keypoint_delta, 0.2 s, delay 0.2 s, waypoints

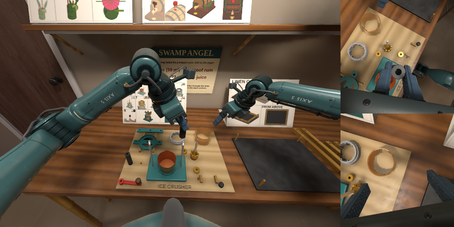R 256 367 437, -18 94 30, 88 1 47, 105. L 43 262 290, 45 89 12, 24 0 -97, 20. Base. Camera 551, 0 61 80, 100 0 0

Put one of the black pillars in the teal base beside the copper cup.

R500499499 L506516501496500516504500480 B500500500
